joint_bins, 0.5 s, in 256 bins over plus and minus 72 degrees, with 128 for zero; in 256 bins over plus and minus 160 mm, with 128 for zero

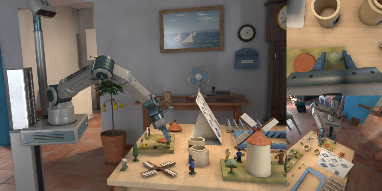R joints -137 -64 -126 104 -99 40 75, 656 -58 879, 42 -5 -91, -15 -99 -1, 45. Torso joints 592. Base. Camera 479 -1531 1347, 3 99 -15, 100 -4 -4

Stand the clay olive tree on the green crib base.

126 125 125 129 115 130 139 83 128 128 128 128
